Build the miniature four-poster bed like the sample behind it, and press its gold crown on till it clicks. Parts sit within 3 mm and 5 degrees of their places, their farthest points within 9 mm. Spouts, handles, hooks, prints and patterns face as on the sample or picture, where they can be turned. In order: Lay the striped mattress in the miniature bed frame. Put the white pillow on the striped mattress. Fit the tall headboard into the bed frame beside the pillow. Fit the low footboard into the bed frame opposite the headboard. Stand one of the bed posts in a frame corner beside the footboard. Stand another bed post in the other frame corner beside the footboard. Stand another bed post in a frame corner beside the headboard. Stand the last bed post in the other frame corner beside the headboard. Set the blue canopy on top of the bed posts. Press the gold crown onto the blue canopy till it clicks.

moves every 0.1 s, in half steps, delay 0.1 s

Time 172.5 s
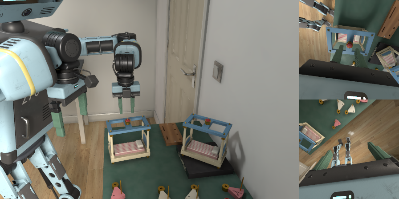C525 R447584393500600500477500403110e405547330 L474614470499600501598501518036e470556547

L449472532
L457484529
L470492520500500500500
L484498509
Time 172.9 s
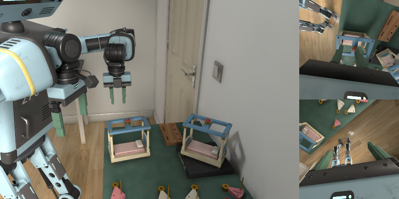C525 R447584393500600500477500403110e405547330 L465608476500600501598500518036e468554553

hold
hold
hold
hold
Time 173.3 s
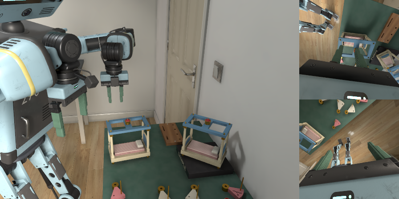C525 R447584393500600500477500403110e405547330 L463608476500600501598500518036e468554553

hold
hold
hold
hold
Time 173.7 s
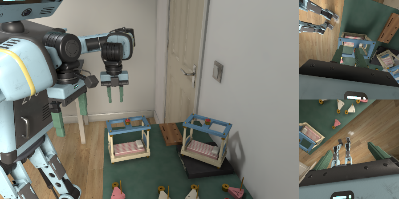C525 R447584393500600500477500403110e405547330 L463608476499600501598500518036e468554553

hold
hold
hold
hold
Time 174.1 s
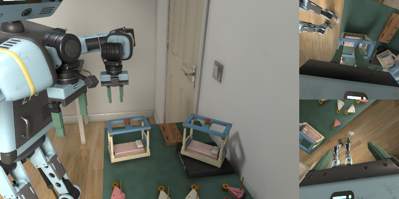C525 R447584393500600500477500403110e405547330 L463608476499600501598500518036e468554553

done
